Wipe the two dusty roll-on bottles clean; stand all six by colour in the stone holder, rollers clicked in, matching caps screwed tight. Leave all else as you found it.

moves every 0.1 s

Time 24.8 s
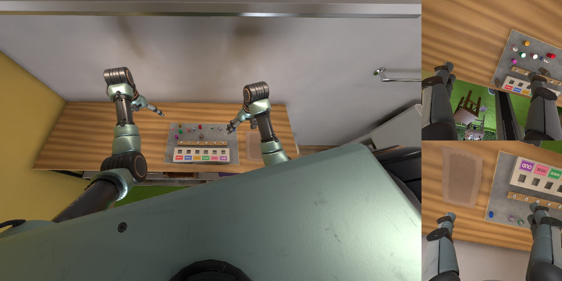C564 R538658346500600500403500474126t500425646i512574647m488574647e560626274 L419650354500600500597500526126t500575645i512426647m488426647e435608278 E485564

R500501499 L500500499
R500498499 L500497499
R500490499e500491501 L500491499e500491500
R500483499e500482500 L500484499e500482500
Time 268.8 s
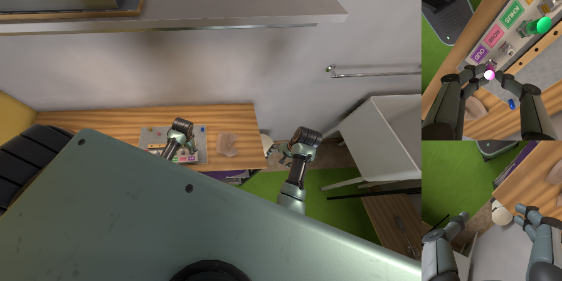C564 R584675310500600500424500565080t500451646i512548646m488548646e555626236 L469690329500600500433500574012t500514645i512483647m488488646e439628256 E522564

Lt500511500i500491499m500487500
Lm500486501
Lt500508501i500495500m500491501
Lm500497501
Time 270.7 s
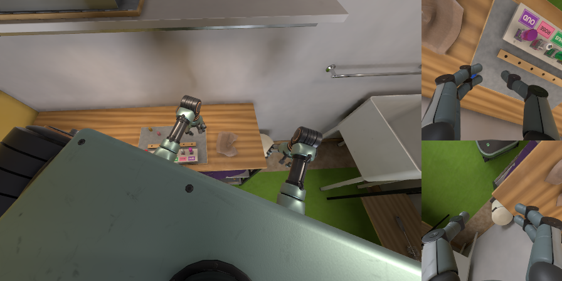C564 R584675310500600500424500565080t500451646i512548646m488548646e555626236 L478682353500600500414500449032t500525646i512476647m488476647e448627278 E522564

L511501530500448500500
L512500530500447500500
L511503530500448500500
L511509528501450500500
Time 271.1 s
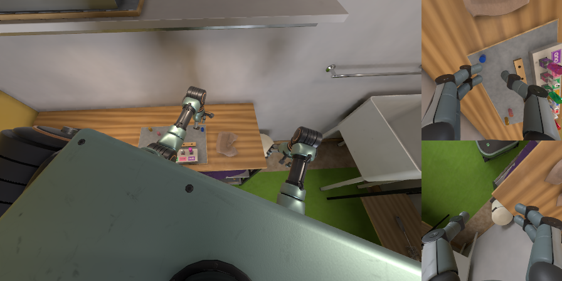C564 R584675310500600500424500565080t500451646i512548646m488548646e555626236 L483683367500600499474499403032t500525646i512476647m488476647e454622291 E522564

L507523520501464500500
L503537508501483500500
L501538501
L500529499501499499500
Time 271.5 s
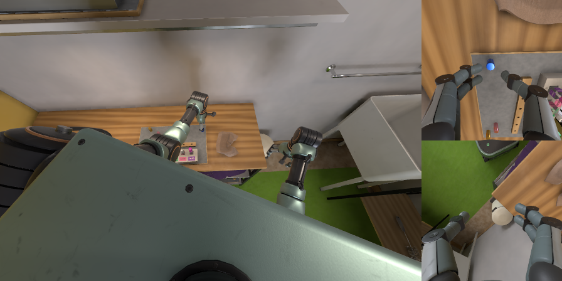C564 R584675310500600500424500565080t500451646i512548646m488548646e555626236 L485696370500600500498500400032t500525646i512476647m488476647e457619298 E522564

L499516499
L499506499
hold
hold
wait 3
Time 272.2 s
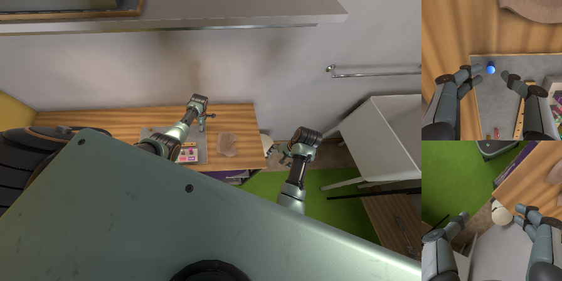C564 R584675310500600500424500565080t500451646i512548646m488548646e555626236 L485699370500600500498500400032t500525646i512476647m488476647e457618299 E522564

L500507500
L500513500
L500515500
L499512500
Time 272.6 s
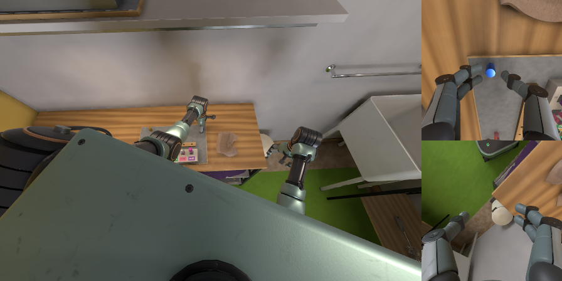C564 R584675310500600500424500565080t500451646i512548646m488548646e555626236 L485703370500600500498500400032t500525646i512476647m488476647e458617301 E522564

L499507499
L499503499
L500501499
hold
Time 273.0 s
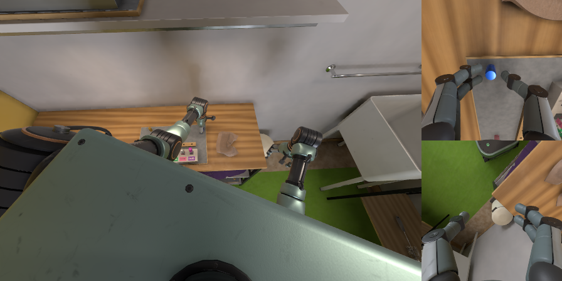C564 R584675310500600500424500565080t500451646i512548646m488548646e555626236 L484705371500600500498500400032t500525646i512476647m488476647e459617302 E522564

Lt500495500i500504500m500504500
Li500505500m500505500
Lt500495500i500505500m500505500
Lt500495500i500505500m500505500
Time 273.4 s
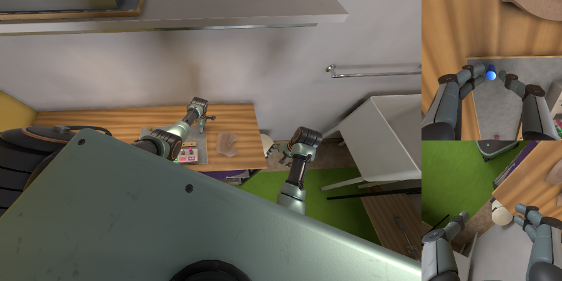C564 R584675310500600500424500565080t500451646i512548646m488548646e555626236 L484705371500600500498500400024t500521646i512480647m488480647e459617301 E522564

Lt500495500i500505500m500505500
Lt500495500i500505500m500505500
Lt500495500i500505500m500505500
Lt500495500i500505500m500505500
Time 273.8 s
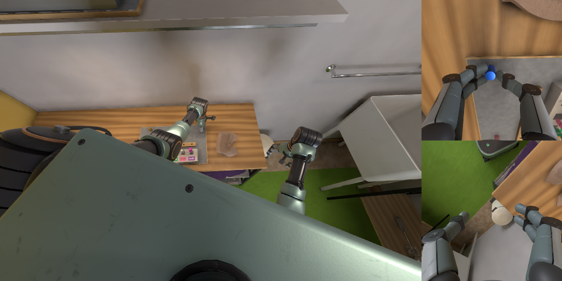C564 R584675310500600500424500565080t500451646i512548646m488548646e555626236 L485705371500600500498500400013t500515646i512485647m488486647e459617301 E522564

Lt500499500i500505500m500506500
Lt500497499i500502499m500502499
Lt500492497i500505498m500505498
Lt500487494i500507496m500506496
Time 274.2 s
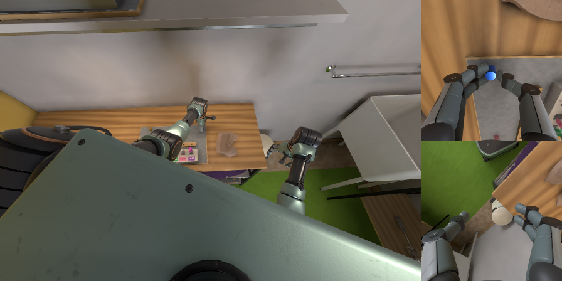C564 R584675310500600500424500565080t500451646i512548646m488548646e555626236 L484705371500600500498500400010t500514646i512487647m488487647e459617301 E522564

Lm500507497
Lt500488495i500509497m500509497
Lm500510497
hold
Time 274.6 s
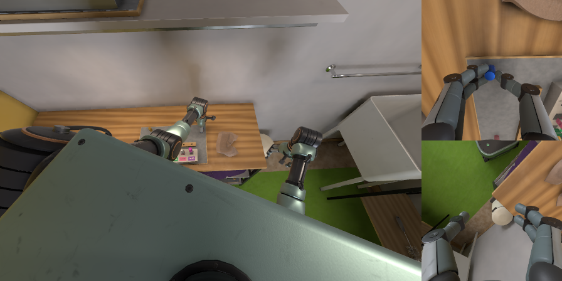C564 R584675310500600500424500565080t500451646i512548646m488548646e555626236 L484705371500600500498500400009t500513645i512487647m488487647e459617301 E522564

hold
L500488500
L500475500
L499464499
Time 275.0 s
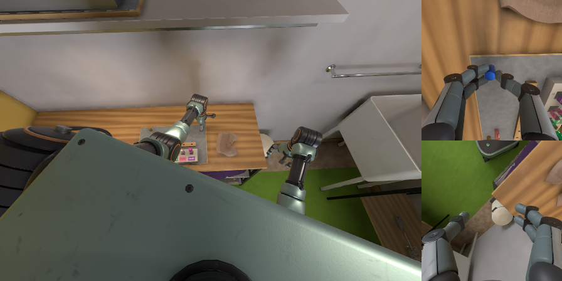C564 R584675310500600500424500565080t500451646i512548646m488548646e555626236 L485698371500600500498500400009t500513645i512487647m488487647e458618299 E522564

L499458498500499500500
L495456496499495500500
L488461491499488500500
L474477482499474500500
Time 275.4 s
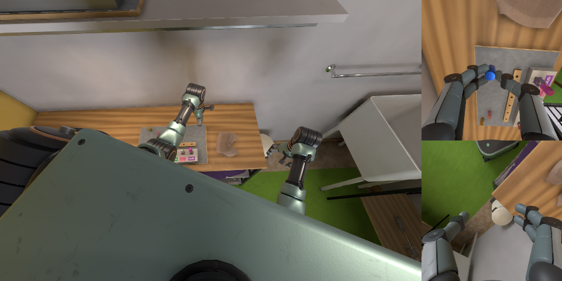C564 R584675310500600500424500565080t500451646i512548646m488548646e554626236 L481680368501600500511500401009t500513645i512487647m488487647e454621294 E522564

L461493473499460501500
L454500469499453501500
L453501468499452500500
L453501468499451500500
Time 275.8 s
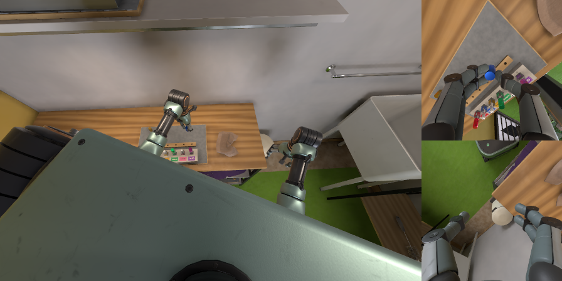C564 R584675310500600500424500565080t500451646i512548646m488548646e555626236 L462680356500600499571499429009t500513645i512487647m488487647e436625283 E522564

L454501468499451501500
L454501469499452501500
L454501469500452501500
L455501469500452501500
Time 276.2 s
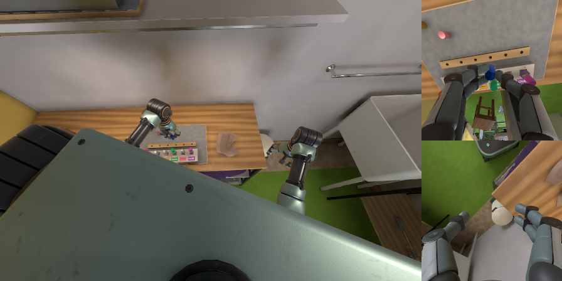C564 R584675310500600500424500565080t500451646i512548646m488548646e555626236 L442680342499600499600501492009t500513645i512487647m488487647e411620273 E522564

L455501469499452501500
L456501470499453501500
L457502471499454501500
L466507476500464501500
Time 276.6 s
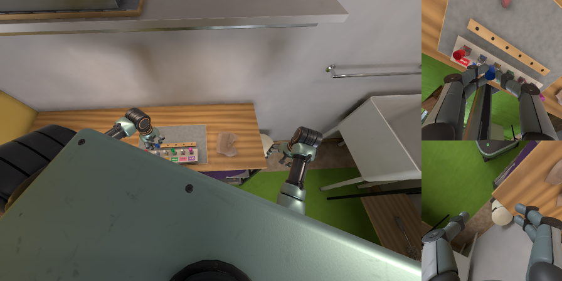C564 R584675310500600500424500565080t500451646i512548646m488548646e555626236 L424680330499600497583502555009t500513645i512487647m488487647e386601268 E522564

L478514484500477500500
L488518491500487500500
L496517497500494501500
L500510500
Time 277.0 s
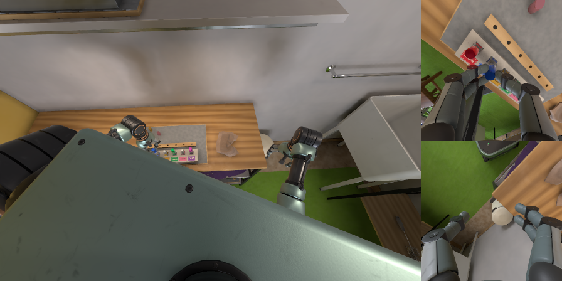C564 R584675310500600500424500565080t500451646i512548646m488548646e555626236 L420687327499600497572503569009t500513645i512487647m488487647e383598265 E522564

L501504499500499500500
hold
hold
L500506500
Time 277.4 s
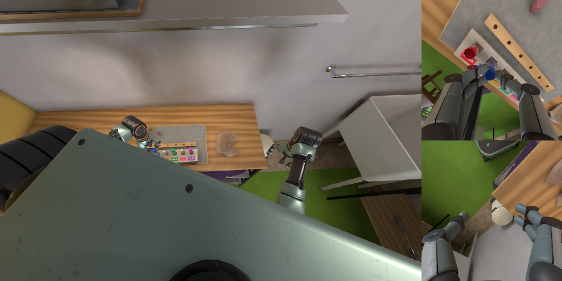C564 R584675310500600500424500565080t500451646i512548646m488548646e555626236 L420687327499600497572502569009t500513645i512487647m488487647e384599265 E522564

L500511500500504500500t500484493i500513495m500514494
L500509499500524499500t500480491i500516493m500517492
L501503498501546499500t500480490m500518492
L500502498501556499500
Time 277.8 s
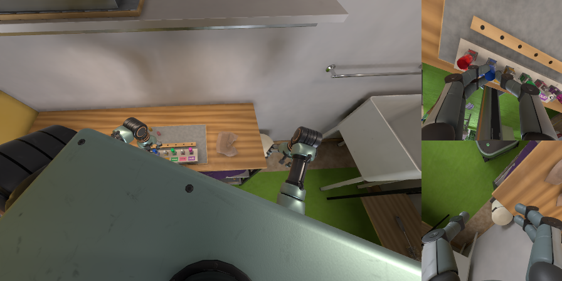C564 R584675310500600500424500565080t500451646i512548646m488548646e555626236 L420689327499600498595501532007t500513645i512489646m488488646e385601264 E522564

L499502498500558499500
L499502498500558499500
L499502498501559499500
L499502498501559499500
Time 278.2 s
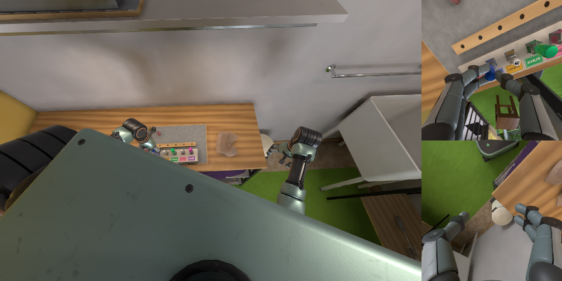C564 R584675310500600500424500565080t500451646i512548646m488548646e555626236 L420690327500600499587500450007t500513645i512489646m488488646e385601263 E522564

L499502498501559499500
L499502499500559500500
L499502499500559500500
L499502499500558500500
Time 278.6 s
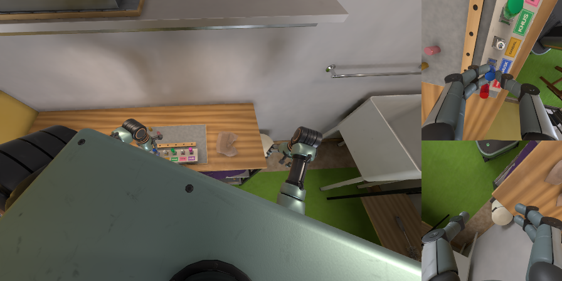C564 R584675310500600500424500565080t500451646i512548646m488548646e555626236 L420690326500600500519500402007t500513645i512489646m488488646e384600263 E522564

L499502499500559500500
L499502499500559500500
L499503500500559500500
L499502500500559500500
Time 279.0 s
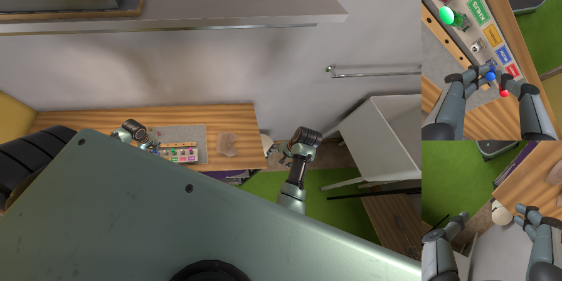C564 R584675310500600500424500565080t500451646i512548646m488548646e555626236 L419690326500600500439500421007t500513645i512489646m488488646e384600263 E522564

L499502500500558500500
L499503500500559500500
L500502500500558500500
L500502500500558500500
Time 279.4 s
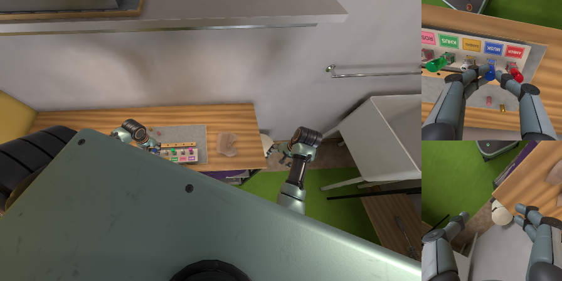C564 R584675310500600500424500565080t500451646i512548646m488548646e555626236 L419690327500600500400500495007t500513645i512489646m488488646e384600263 E522564

L500502500500558500500
L500502500500558500500
L500503500500558501500
L501503499500559501500
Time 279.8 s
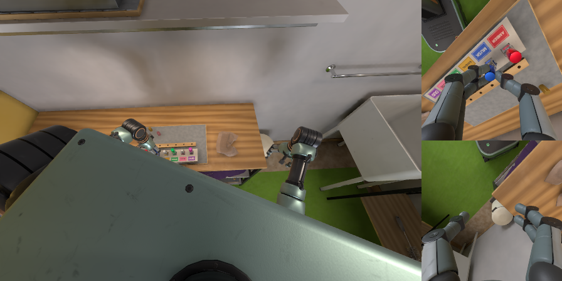C564 R584675310500600500424500565080t500451646i512548646m488548646e555626236 L419690327500600500430500572007t500513645i512489646m488488646e384600263 E522564

L501502499500559500500
L500502499500558500500
L500503499500557500500
L500503499500559500500
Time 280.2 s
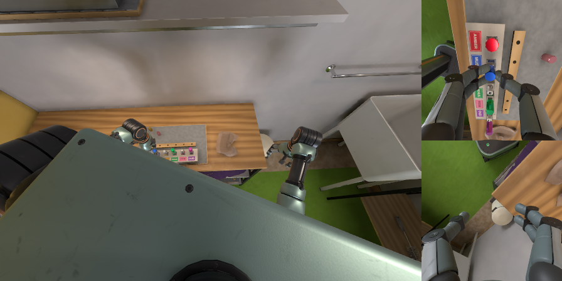C564 R584675310500600500424500565080t500451646i512548646m488548646e555626236 L420690327500600500508500600007t500513645i512489646m488488646e384600263 E522564

L500502499500543500500
L500502499500519500500
hold
hold
